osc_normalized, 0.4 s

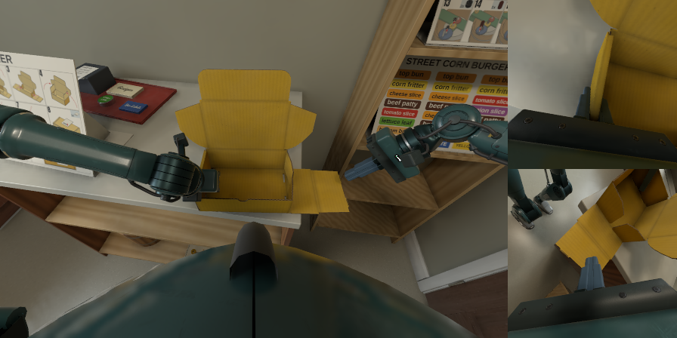R 422 -238 73, 6 62 -79, 46 68 57, 0. L 428 132 25, 52 -1 -85, -1 -100 0, 9. Base. Head 0 50. Camera 105 0 473, 64 0 -77, 0 -100 0

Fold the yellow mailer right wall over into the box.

[-0.011, -0.196, -0.085, -0.344, -0.354, 0.480, 1.00, 0.002, 0.009, 0.006, -0.119, 0.016, -0.008, 0.89, 0.000, 0.000, 0.000, 0.000, 0.000]
